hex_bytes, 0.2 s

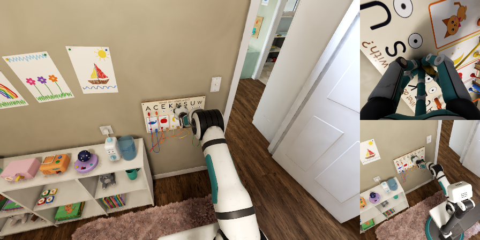R -10 679 936, -19 30 94, -91 30 -28, 15, tips 0 -14 146, 20 -8 146, 13 20 145, -1 8 145, -8 -3 145. Base. Head -12 40. Camera 1668, 0 64 77, 100 0 0

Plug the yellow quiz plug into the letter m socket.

80680280B800800800FFF800800800800800800800800800800800800800800800800800800800800
